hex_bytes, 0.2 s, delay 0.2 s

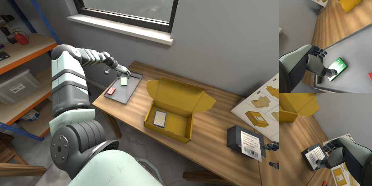R 493 454 56, 4 98 20, 20 -21 96, 40, tips 12 13 104, 17 66 105, 3 65 105, -11 66 102. L -121 549 580, 1 100 2, -99 1 -10, 59, tips 13 -4 104, 17 -75 106, 3 -76 105, -10 -76 102. Base. Head 37 52. Camera 624, 0 78 62, 100 0 0

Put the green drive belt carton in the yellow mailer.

7FE7FB7FF8008008008248008008008008008008008008008008008008258329137FE7FF7F1447800800800800800800800800800800800800800800800800800
